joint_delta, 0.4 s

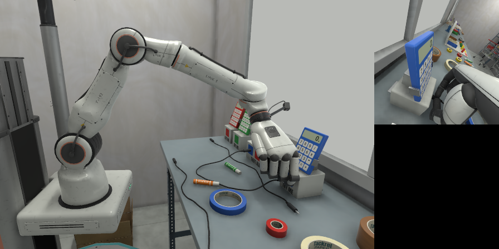R joints -3 24 92 -63 72 90, 697 -96 36, 13 1 -99, 11 -99 1, 0, tips 24 55 153, 26 79 156, 9 64 89, -15 61 79, -31 60 72. Torso joints 342. Base. Camera 380 -712 401, 4 96 -27, 100 -4 0

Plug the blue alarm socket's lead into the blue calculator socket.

R501500499503502491500t502512494i502488494m500500500r500500500l501500500 B500500500
